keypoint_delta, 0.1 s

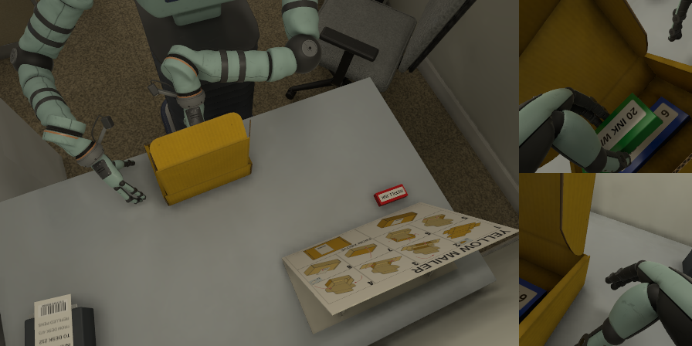R -259 896 336, 46 87 18, 36 0 -93, 81, tips 13 -11 103, 18 89 104, 4 90 105. L -106 852 428, 1 100 1, -35 -1 94, 41, tips 13 -10 104, 18 -63 105, 3 -64 104. Base. Camera 1760, 6 93 38, 100 -6 0

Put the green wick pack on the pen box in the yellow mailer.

R500500500500500500500499500t500500500i500500500m499500500 L499530484502500484495499513t501491499i499506499m500503499 B500500500
